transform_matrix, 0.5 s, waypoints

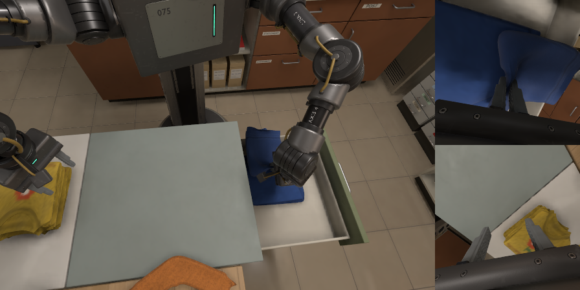R 429 -418 1021, -1 0 -100, 71 -70 0, 64. L 513 171 764, -40 10 -91, -88 23 41, 7. Base. Camera 719 -149 1523, -42 19 -89, 36 93 3
right matrix: 0.699 0.715 -0.006 0.429 0.715 -0.699 -0.001 -0.418 -0.005 -0.004 -1.000 1.021; gripper: 0.064
left matrix: -0.249 -0.884 -0.397 0.513 -0.969 0.228 0.099 0.171 0.003 0.409 -0.913 0.764; gripper: 0.007
base: 0.000 0.000 0.000

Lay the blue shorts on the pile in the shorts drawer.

left matrix: -0.248 -0.914 -0.320 0.552 -0.969 0.235 0.079 0.162 0.003 0.329 -0.944 0.744; gripper: 0.005
